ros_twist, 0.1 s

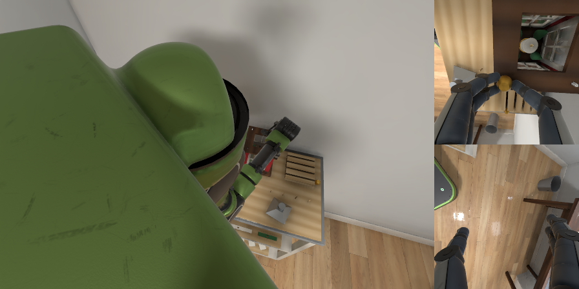R 340 -317 110, 40 -15 -90, 85 -31 43, 126, tips 0 -75 146, 12 74 147, -12 74 147. L 507 447 210, -4 -3 -100, 67 74 -5, 17, tips 0 16 145, 12 -19 147, -12 -17 146. Base. Head 68 55. Camera 61 68 998, 22 54 -82, 93 -38 0

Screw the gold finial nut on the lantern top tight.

right_twist: {linear: {x: 0.000, y: 0.000, z: 0.000}, angular: {x: 0.00, y: 0.00, z: 0.00}}
right_gripper: {position: 0.126}
right_thumb: {thumb_x: 0.000, thumb_y: 0.000, thumb_z: 0.000}
right_index: {index_x: 0.000, index_y: 0.000, index_z: 0.000}
right_middle: {middle_x: 0.000, middle_y: 0.000, middle_z: 0.000}
left_twist: {linear: {x: -0.004, y: 0.003, z: 0.005}, angular: {x: 0.00, y: -0.02, z: 2.01}}
left_gripper: {position: 0.019}
left_thumb: {thumb_x: 0.000, thumb_y: 0.026, thumb_z: 0.005}
left_index: {index_x: 0.000, index_y: -0.021, index_z: 0.005}
left_middle: {middle_x: 0.000, middle_y: -0.022, middle_z: 0.005}
cmd_vel: {linear: {x: 0.000, y: 0.000}, angular: {z: 0.00}}
head: {pan: 0.00, tilt: 0.00}
